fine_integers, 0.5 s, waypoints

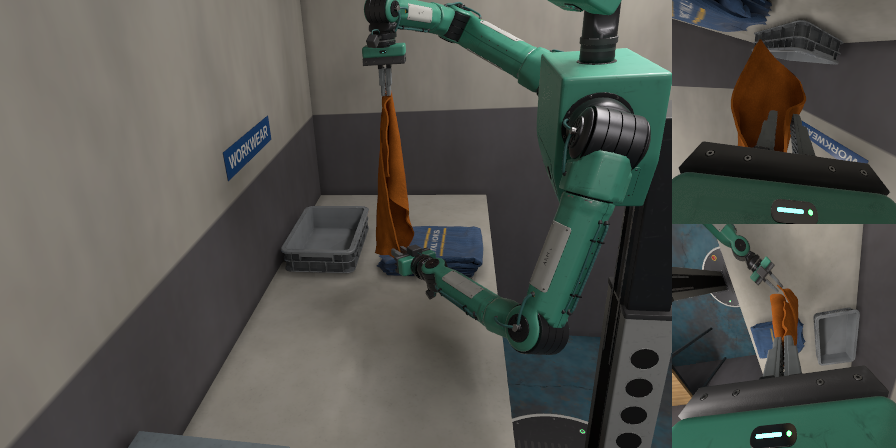R 543 -164 702, -1 1 -100, 100 0 -1, 3. L 521 -120 228, 58 -81 -11, 82 58 1, 20. Base. Camera 350 1309 1016, 22 -88 -43, -98 -20 -9
54308,-16368,70205,-22138,-22184,-4,292,52146,-11960,22799,8001,15381,-7056,1956,0,0,0

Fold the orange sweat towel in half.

54302,-16292,70236,-22122,-22214,2,395,52124,-12025,22809,8000,15369,-7058,36,-2,30,3
